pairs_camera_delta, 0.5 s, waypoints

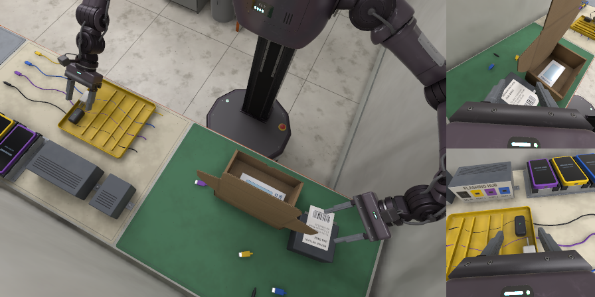R -503 -163 959, -38 85 37, -88 -45 13, 74. L 293 203 725, -76 38 52, -21 -91 35, 65. Base. Camera 910, 5 -37 -93

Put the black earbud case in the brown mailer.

R: position x=-8 y=+19 z=+9 rotation rx=+0.1 ry=-0.1 rz=-0.5 grip=-38 | L: position x=+0 y=+0 z=+0 | base forward=+0 left=+0 turn_left=+0.0
